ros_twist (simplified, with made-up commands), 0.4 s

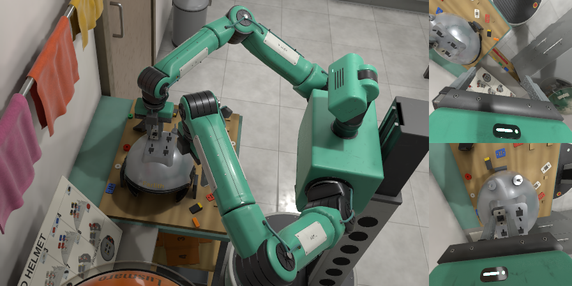R 617 26 270, -1 0 -100, -100 -4 1, 25. L 462 240 415, -1 0 -100, -62 79 0, 110. Base. Camera 388 966 1350, 3 -66 -75, -98 -15 10

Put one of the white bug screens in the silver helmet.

right_twist: {linear: {x: 0.000, y: 0.000, z: -0.021}, angular: {x: 0.00, y: 0.00, z: 0.00}}
right_gripper: {position: 0.023}
left_twist: {linear: {x: 0.000, y: 0.000, z: 0.000}, angular: {x: 0.00, y: 0.00, z: 0.00}}
left_gripper: {position: 0.110}
cmd_vel: {linear: {x: 0.000, y: 0.000}, angular: {z: 0.000}}
